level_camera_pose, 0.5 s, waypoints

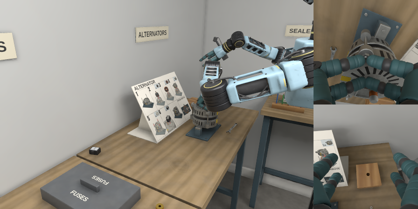R 306 234 1422, -61 61 50, 63 0 78, 87, tips 19 -52 131, 19 52 131, -19 52 131, -19 -52 131. L 258 423 1091, 3 99 17, -97 0 22, 1, tips 19 9 109, 19 -9 109, -19 -5 108, -19 6 107. Base. Camera 565, 0 34 94, 100 0 0
R577559605439561550563500578087t500500500i500500500m500500500r500500500 L565606523503599517403500522001t500500500i500500500m500500500r500500500 B500500500

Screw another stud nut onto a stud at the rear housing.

R577559606439561550563500578087i500501500r500499500 L569606518517599500499500600000t500492495i500512491m500509493r500491493
